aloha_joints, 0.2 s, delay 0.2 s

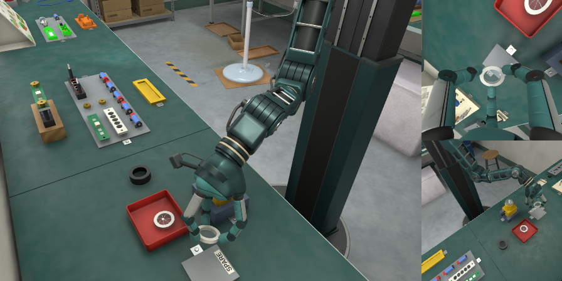R joints -34 20 89 -22 -52 -147, 558 274 113, 32 18 -93, -93 -11 -34, 43, tips 0 -29 152, 26 15 152, -26 15 152. Torso joints 731. Base. Camera 745 609 636, -39 -68 -62, -87 49 1
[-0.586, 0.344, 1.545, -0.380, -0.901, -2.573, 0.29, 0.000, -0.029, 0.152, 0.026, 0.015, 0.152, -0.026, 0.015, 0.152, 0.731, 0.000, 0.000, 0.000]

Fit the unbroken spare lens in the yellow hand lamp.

[-0.559, 0.107, 1.935, -0.428, -0.872, -2.521, 0.19, 0.000, -0.019, 0.149, 0.014, 0.008, 0.147, -0.014, 0.008, 0.147, 0.731, 0.000, 0.000, 0.000]
